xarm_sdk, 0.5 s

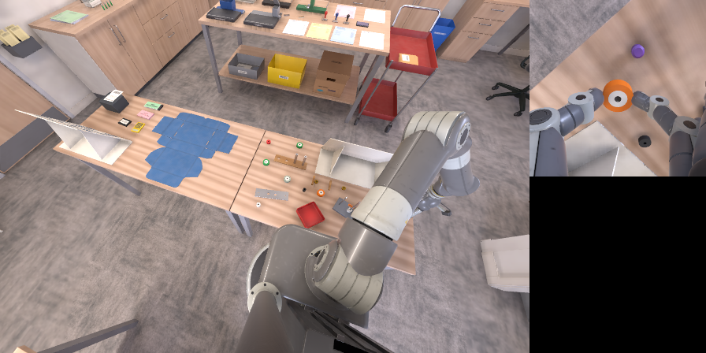R 502 -401 862, 0 0 -100, -75 66 0, 33, tips 0 -29 175, 30 110 169, 0 27 177, -30 112 167. Base. Camera 2 176 1722, 45 15 -88, 31 -95 0
arm.set_servo_cartesian([502.4, -400.8, 861.9, -179.9, 0.1, -131.3])
arm.set_gripper_position(183)
arm.move_thumb(0.0, -29.2, 175.0)
arm.move_index(30.3, 109.9, 168.8)
arm.move_middle(0.0, 27.0, 177.2)
arm.move_ring(-30.3, 111.8, 167.2)
base.move(0.0, 0.0, 0.0)

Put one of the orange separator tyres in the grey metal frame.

arm.set_servo_cartesian([469.0, -305.6, 948.2, -180.5, 0.1, -123.9])
arm.set_gripper_position(103)
arm.move_thumb(0.0, -21.0, 173.3)
arm.move_index(30.3, 105.6, 171.4)
arm.move_middle(0.0, 13.1, 173.3)
arm.move_ring(-30.3, 99.7, 174.2)
base.move(0.1, 0.0, 0.0)
